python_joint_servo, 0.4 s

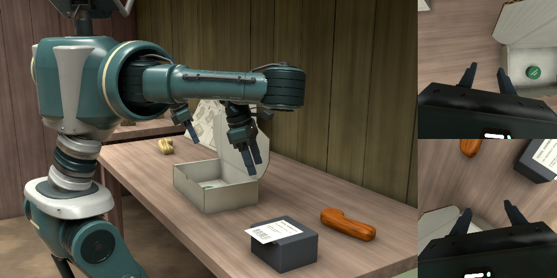R joints 90 63 -103 133 65 -89 131, 371 -267 168, 22 -21 -95, -84 -53 -8, 72. L joints 83 48 -98 110 67 -60 36, 494 151 147, 35 -21 -91, -53 -85 0, 46. Torso joints 428. Base. Camera -479 -1074 543, 63 74 -25, 76 -65 -1
right.servo_j([1.567, 1.092, -1.792, 2.318, 1.133, -1.546, 2.284])
right.gripper.move(0.072)
left.servo_j([1.454, 0.842, -1.708, 1.917, 1.173, -1.039, 0.626])
left.gripper.move(0.046)
torso.move(0.428)
base.move(0.000, 0.000, 0.000)

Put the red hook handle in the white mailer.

right.servo_j([1.506, 1.238, -1.748, 1.941, 1.268, -1.417, 2.102])
right.gripper.move(0.076)
left.servo_j([1.454, 0.842, -1.708, 1.916, 1.173, -1.040, 0.626])
